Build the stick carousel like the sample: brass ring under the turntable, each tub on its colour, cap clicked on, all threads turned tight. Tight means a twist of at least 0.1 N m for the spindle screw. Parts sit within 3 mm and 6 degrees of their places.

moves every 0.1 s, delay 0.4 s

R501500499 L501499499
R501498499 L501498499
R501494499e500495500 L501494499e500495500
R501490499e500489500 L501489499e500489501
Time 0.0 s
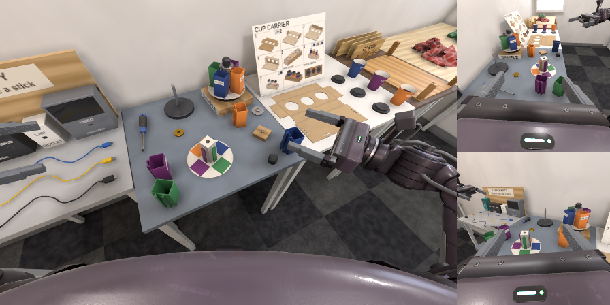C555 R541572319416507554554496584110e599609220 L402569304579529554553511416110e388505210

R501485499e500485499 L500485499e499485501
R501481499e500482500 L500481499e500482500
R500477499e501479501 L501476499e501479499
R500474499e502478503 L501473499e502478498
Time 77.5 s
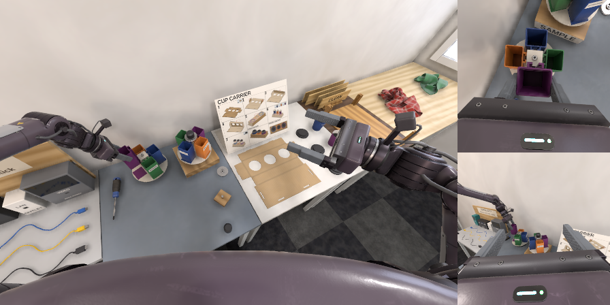C555 R541572318416507554554496584110e599609218 L392651353529591529571499430055e377552265

hold
hold
L501498499
hold
L501498499
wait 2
L501509498
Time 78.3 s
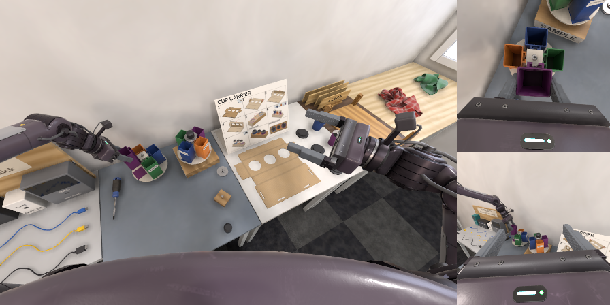C555 R541572318416507554554496584110e599609218 L392652353529591529571500430055e377552266

L501520498
L501526499
L501526499
L501525499
L501524498
L500518498
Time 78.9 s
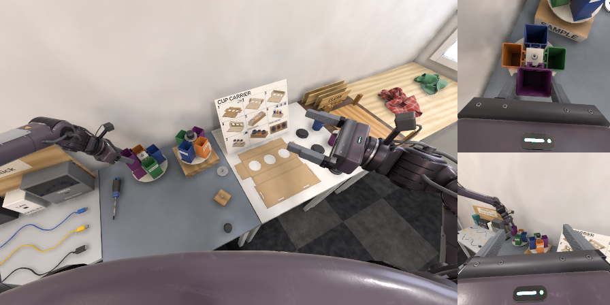C555 R541572318416507554554496584110e599609219 L392658353529591529571500430055e379556268

L501511499500500501516
L501504499
hold
L500499499
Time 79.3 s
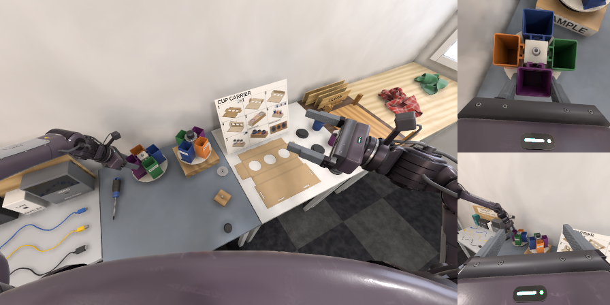C555 R541572318416507554554496584110e599609218 L392669353529591529571499430055e381560271

hold
hold
hold
hold
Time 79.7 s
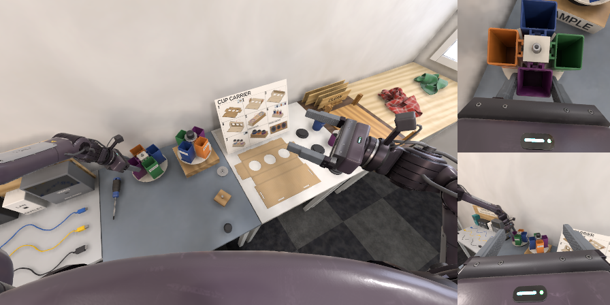C555 R541572318416507554554496584110e599609218 L392672353529591529571500430066e382561272

L500485497
L499471496
L504461493500499500500
L513460489500498499500
L532473485500496499500e490486483
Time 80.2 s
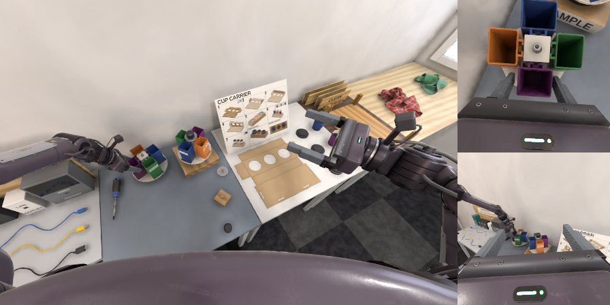C555 R541572318416507554554496584110e599609218 L392671353529591529571500430071e382562272

L549489483500495500503
L558498484500495500500
L560500485500494500504
L560500488501494499500
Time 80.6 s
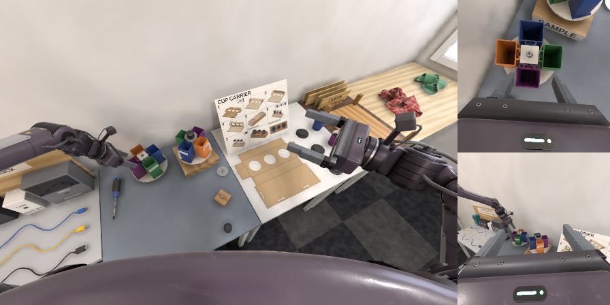C555 R541572318416507554554496584110e599609218 L395656350528591530573500432071e377554264

L560499491501494499500
L561499495500494499500
L560501499500494500500e519506534
L559506504501494500503e525508539
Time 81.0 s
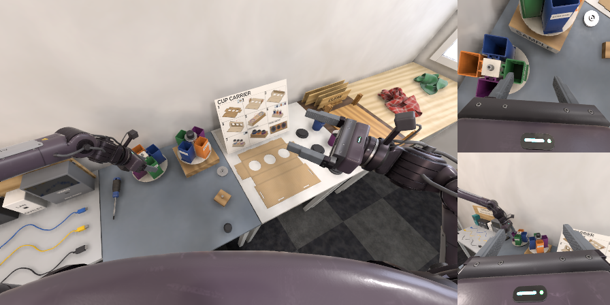C555 R541572318416507554554496584110e599609219 L420655343525591533579500438075e375553261

L558511508501494500504
L555519510500494500500
L553524513501494499500
L550528514501494499500
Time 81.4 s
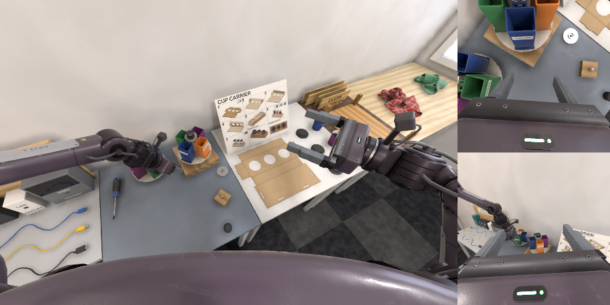C555 R541572318416507554554496584110e599609219 L447656342523591535584500446078e380556271

L546531515501494500500
L542532516501494500500
L538532515501494500503
L528525512501496500500
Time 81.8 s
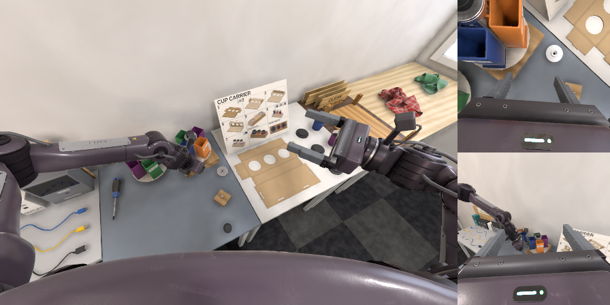C555 R541572318416507554554496584110e598609218 L471665347520590538589500454079e395564288

L518516508501498499500
L507507504
L500502501500499500500
hold
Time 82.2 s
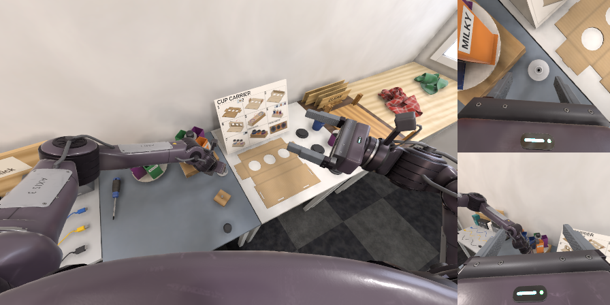C555 R541572318416507554554496584110e598609218 L489679354516590540593500463079e416576297

L499499499
hold
hold
hold
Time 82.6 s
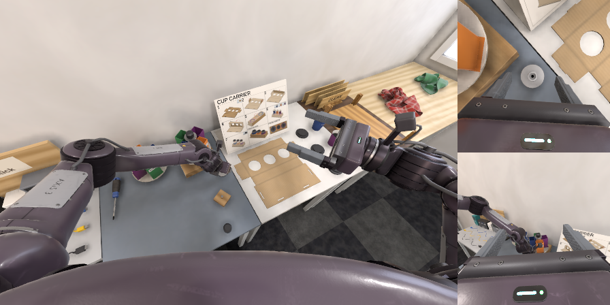C555 R541572318416507554554496584110e598609218 L492682356516590541593500464082e423579298

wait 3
L497500499
hold
L498500499
hold
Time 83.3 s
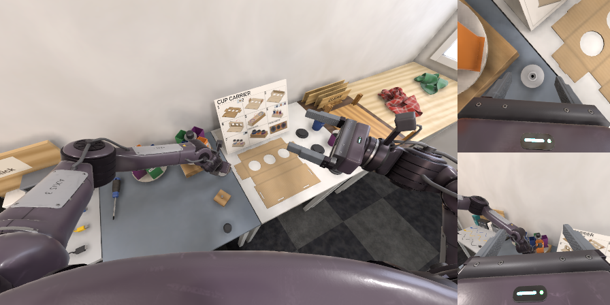C555 R541572318416507554554496584110e598609218 L492682356516590541593500464082e423579298

hold
L500507501
L502516503
L502520504501501500500
L502519504501501500490
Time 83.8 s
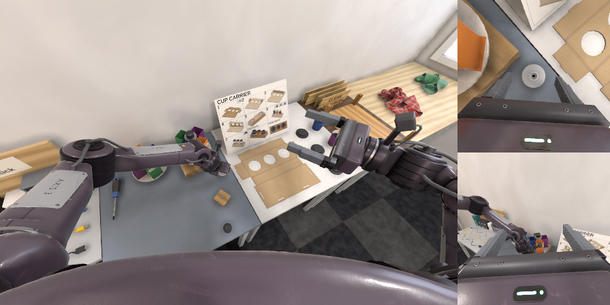C555 R541572318416507554554496584110e598609218 L492682356516590541593500464082e423579297

L500516502
L500510501
L499505500
hold
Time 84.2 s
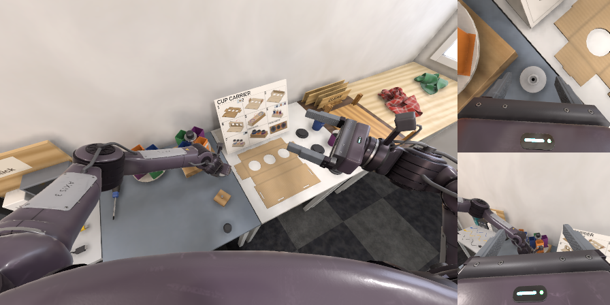C555 R541572318416507554554496584110e598609218 L493691358516590541593500463082e428584297

L499499499
L500499499500500500472
L499499499
hold
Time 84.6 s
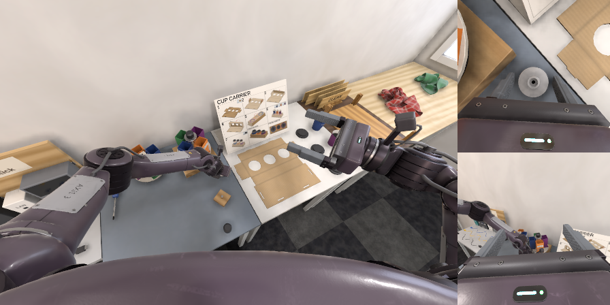C555 R541572318416507554554496584110e598609218 L493694359516590541593500464072e430586296

hold
hold
hold
L499485499
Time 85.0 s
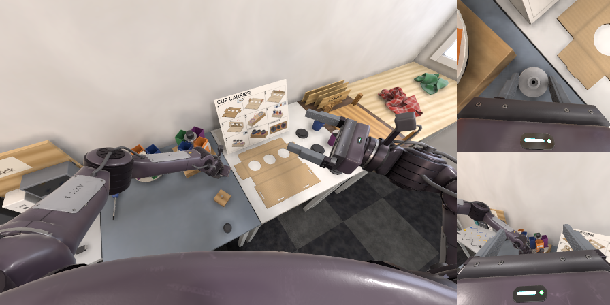C555 R541572318416507554554496584110e598609218 L493694359516590541593500463056e431585296

L497470498500499499500e485483506
L488459496500498499500
L478455492500497500500
L467454488500495500500
L458458485500493500500
L452462485500492500500
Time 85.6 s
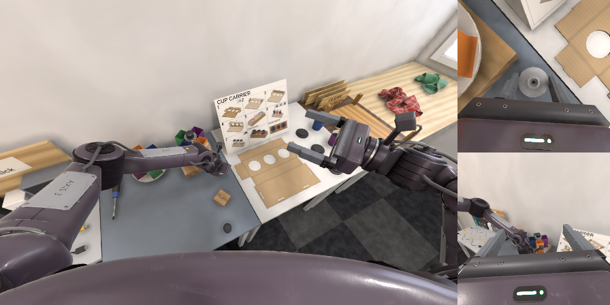C555 R541572318416507554554496584110e598609218 L491683358516590541594500465056e423579298

L449465487500492500500
L446469489500493500500
L443475491500492500500
L440484496500492500500e469484471
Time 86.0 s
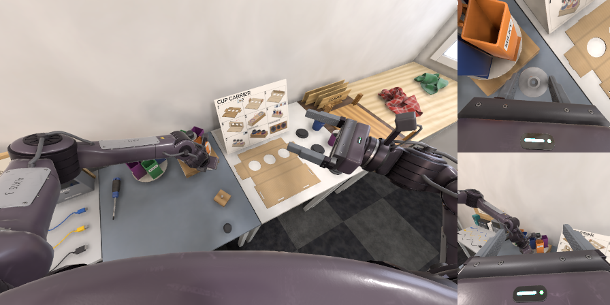C555 R541572318416507554554496584110e598609218 L477667353512590543596500472056e409571295

L438492500500493500500e474487471
L438497505500493500500e480489475
L438499510500492501500e485494479
L440499515500492501500e490496485
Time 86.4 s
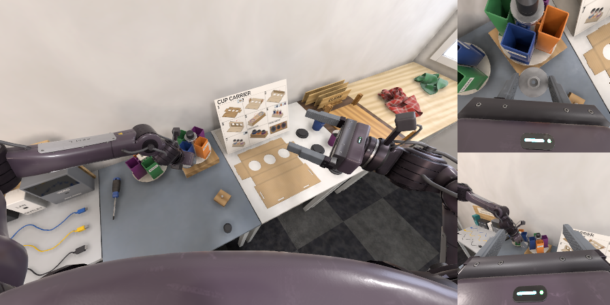C555 R541572318416507554554496584110e598609218 L453655349507590544599500484056e390563283

L442500518500493500500
L445501521500493500500
L451503522500493501500
L466507516501495501500
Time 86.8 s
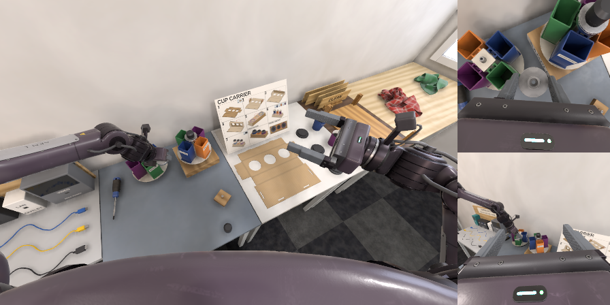C555 R541572318416507554554496584110e599609219 L423654354501590544600500497056e380557270

L481510509
L493507503
L499501499500499500500
hold
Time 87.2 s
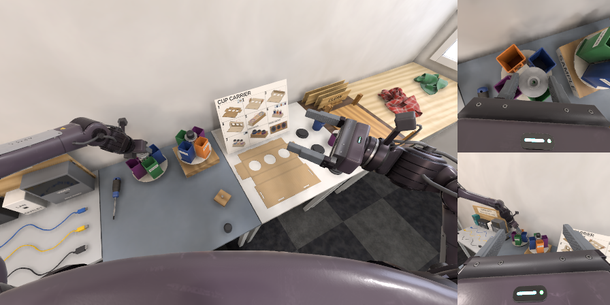C555 R541572318416507554554496584110e599609218 L402656363497590544600500506056e380558270

hold
hold
hold
L502498499
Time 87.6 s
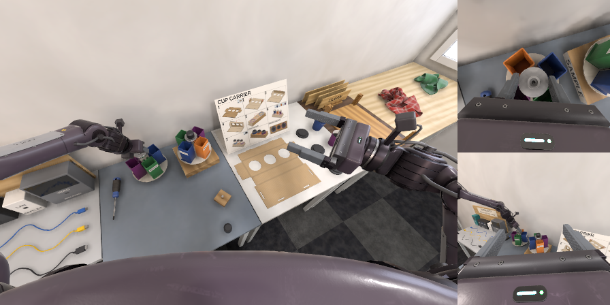C555 R541572318416507554554496584110e599609218 L400659364497590544600500507056e381559270

L503498499
hold
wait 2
L501499499
L500500499
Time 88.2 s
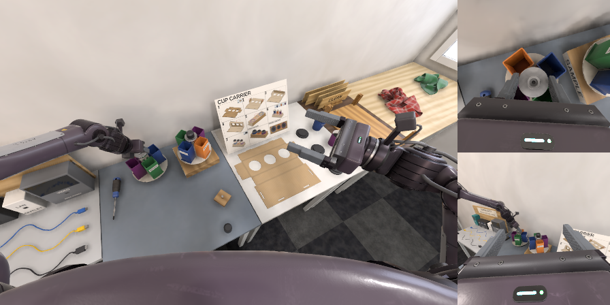C555 R541572318416507554554496584110e599609218 L400659364497590544600500507056e381559271

L500502499
L500503499
L500504499
L500504499
L501504498
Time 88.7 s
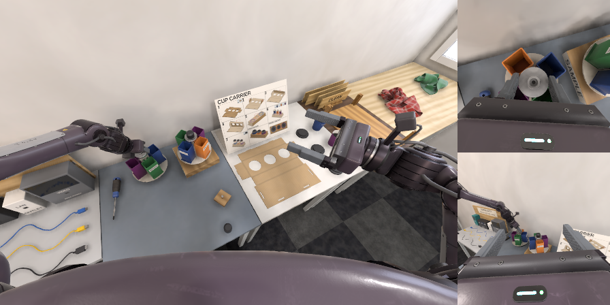C555 R541572318416507554554496584110e599609218 L400659364497590544600500507056e381559271

hold
hold
hold
L500499499500500500517
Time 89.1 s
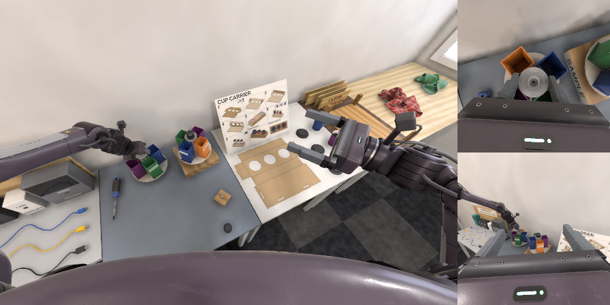C555 R541572318416507554554496584110e599609218 L400661364497590544600500507056e381560271

hold
hold
hold
hold
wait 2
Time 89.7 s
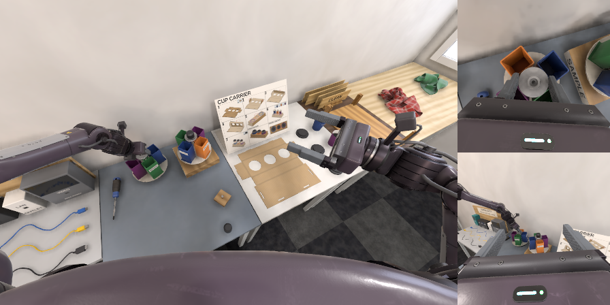C555 R541572318416507554554496584110e599609218 L400662364497590544600500507056e382561272

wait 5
L502485495500501500500
L508473491500501500495
L526478484500502500500
L545493477500504500490e499497499
L555507475500505500500e504501507
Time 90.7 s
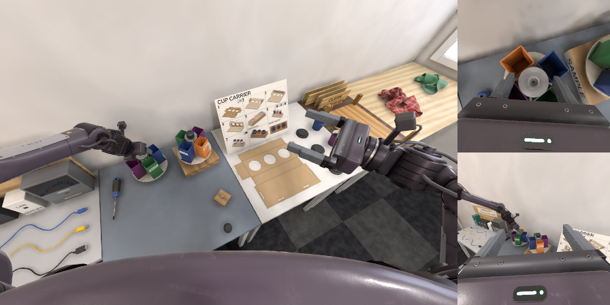C555 R541572318416507554554496584110e599609218 L400662364497590544600500507073e382561272

L557514475500506500495
L558518474499506500500
L558518475499506500495
L558517474500506500500
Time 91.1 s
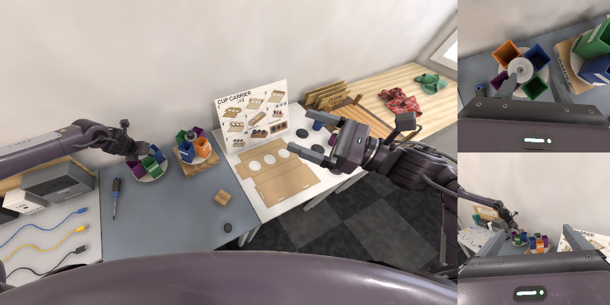C555 R541572318416507554554496584110e599609219 L411655357498590544600500503063e379557268

L557517473500505500494
L557517473499505500500
L558517474499506500495e529518525
L558517475500506500500
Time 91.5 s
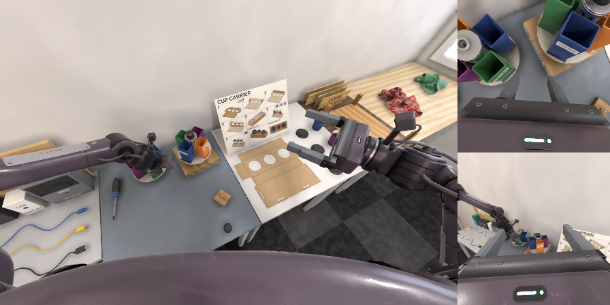C555 R541572318416507554554496584110e598609219 L436662347502590543600500494053e383562274

L557517475500506500495
L554517475499505500500
L551515476500505499500
L540511481500504499500
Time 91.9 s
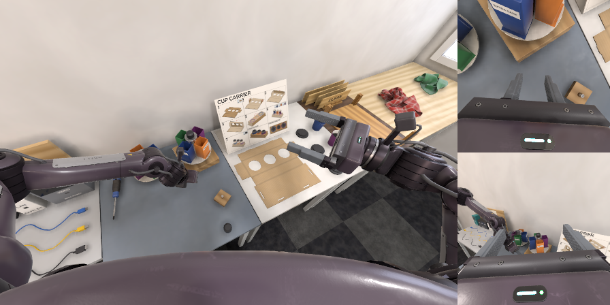C555 R541572318416507554554496584110e598609219 L461670335506591542599500486042e393570283

L527508487500503500500
L513504494
L503501497500500500497
L498499499500500499497
